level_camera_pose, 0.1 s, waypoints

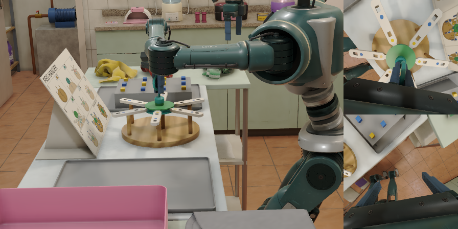R 225 422 2186, 0 100 0, 43 0 91, 110. L -59 538 1854, 0 100 0, -76 0 65, 7. Base. Camera 697, -1 32 95, 100 3 0
R556606796500600500543500591110 L485635713500600500424500565007 B500500500

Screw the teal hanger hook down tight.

L485635713500600500460500591000 B499500500
